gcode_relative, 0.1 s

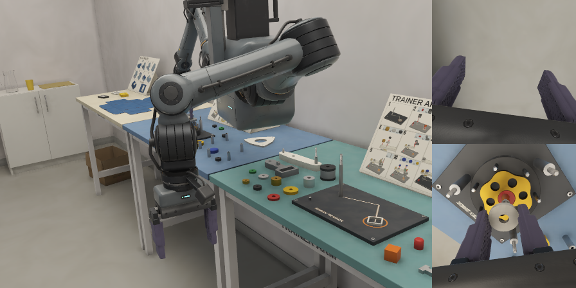R 93 -712 109, 0 1 -100, -96 28 0, 36. L 349 599 172, 0 0 -100, 99 13 0, 94. Base. Camera 458 1346 601, -23 -93 -30, -96 26 -7

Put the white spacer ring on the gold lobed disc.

T1 G91 G1 X-2.6 Y-1.7 Z-8.5 A0.0 B0.0 C0.0 S26.5
